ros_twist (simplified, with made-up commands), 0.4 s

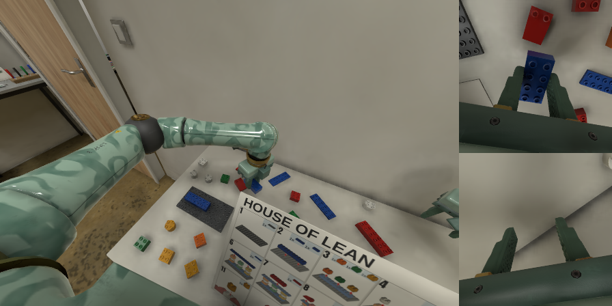R 521 -491 850, 18 -17 -97, 66 75 0, 52. L 492 48 839, 0 0 -100, 81 -58 0, 31. Base. Camera 173 26 1302, 66 23 -71, 32 -95 0

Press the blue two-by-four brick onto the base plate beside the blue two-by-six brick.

right_twist: {linear: {x: 0.000, y: 0.000, z: 0.000}, angular: {x: 0.00, y: 0.00, z: 0.00}}
right_gripper: {position: 0.052}
left_twist: {linear: {x: 0.034, y: 0.021, z: -0.028}, angular: {x: 0.00, y: 0.01, z: 0.20}}
left_gripper: {position: 0.000}
cmd_vel: {linear: {x: 0.000, y: 0.000}, angular: {z: 0.000}}
